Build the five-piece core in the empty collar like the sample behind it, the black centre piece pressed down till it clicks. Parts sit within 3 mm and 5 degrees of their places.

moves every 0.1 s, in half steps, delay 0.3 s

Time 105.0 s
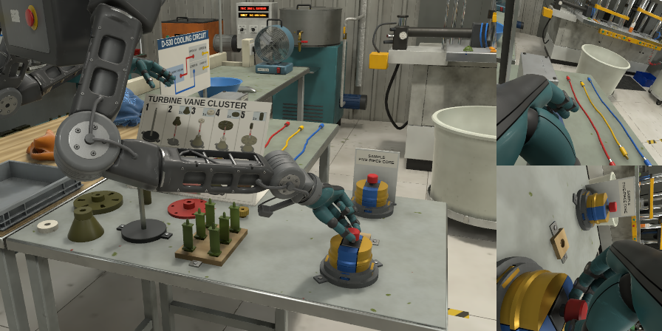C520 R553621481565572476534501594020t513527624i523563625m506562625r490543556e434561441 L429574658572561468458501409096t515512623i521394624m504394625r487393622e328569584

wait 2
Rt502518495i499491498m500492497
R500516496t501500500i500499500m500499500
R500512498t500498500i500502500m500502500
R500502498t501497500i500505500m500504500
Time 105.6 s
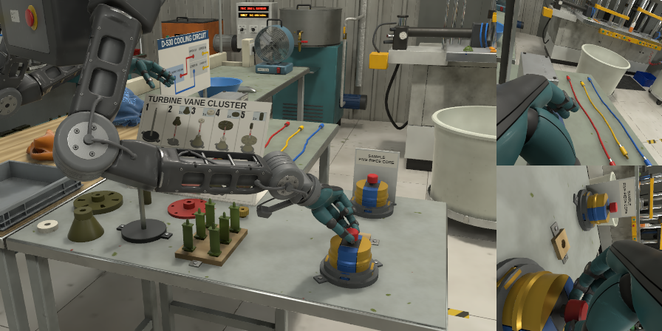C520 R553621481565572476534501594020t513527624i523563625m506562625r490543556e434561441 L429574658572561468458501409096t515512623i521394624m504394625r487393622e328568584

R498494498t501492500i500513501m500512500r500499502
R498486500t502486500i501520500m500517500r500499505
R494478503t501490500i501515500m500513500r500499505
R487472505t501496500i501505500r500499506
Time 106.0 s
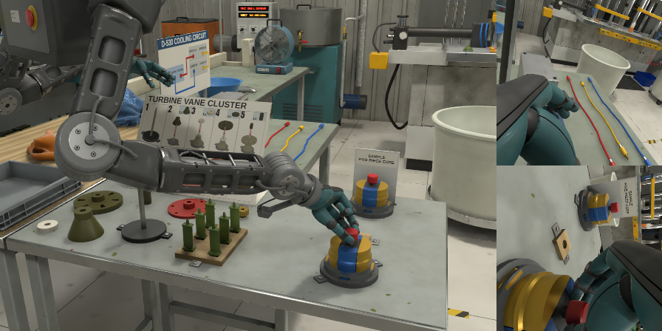C520 R553622481564573476533502594031t514522624i523568625m506568625r490543556e434561440 L429574658572561468458501409096t515512623i521394624m504394625r487393622e328569584

R481462506r500499505
R475450507r500499504
R461436508
R449430508e452466482
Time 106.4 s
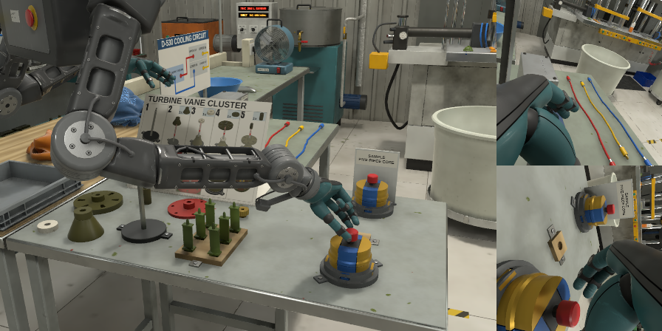C520 R551617481564573476533502594053t515513624i524582625m506580625r490541563e431560440 L429574658572561468458501409096t515512623i521394624m504394625r487393622e328569584

R441428507e448456478
R443432504e447460486
R457450503
R473470503
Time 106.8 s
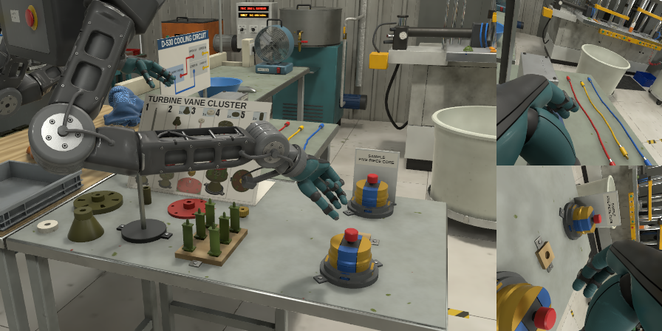C520 R540602483564573476533502594053t515513624i524580625m506580625r490540566e422553437 L429574658572561468458501409096t515512623i521394624m504394625r487393622e328568584

R490484503
hold
hold
hold
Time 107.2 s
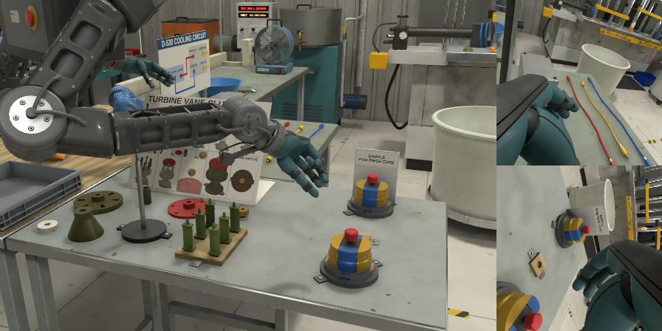C520 R534594483564573476533502594053t515513624i524580625m506580625r490540566e415549437 L429574658572561468458501409096t515512623i521394624m504394625r487393622e328569584

hold
hold
hold
hold
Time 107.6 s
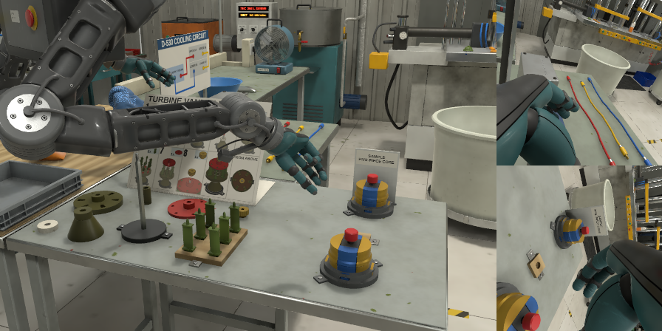C520 R534594483564573476534502594053t515513624i524580625m506580625r490540566e415549437 L429574658572561468458501409096t515512623i521394624m504394625r487393622e328569584

hold
hold
hold
hold
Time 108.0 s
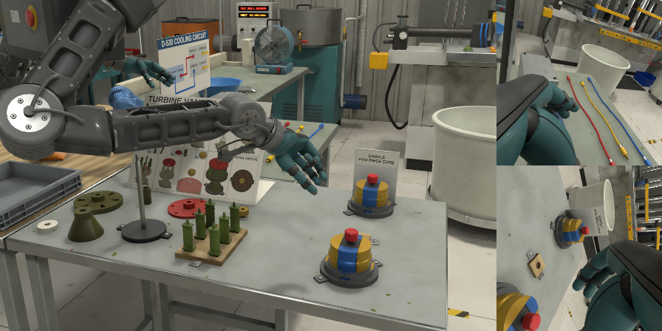C520 R534594483564573476533502594053t515513624i524580625m506580625r490540566e415549437 L429574658572561468458501409096t515512623i521394624m504394625r487393622e328569584

done
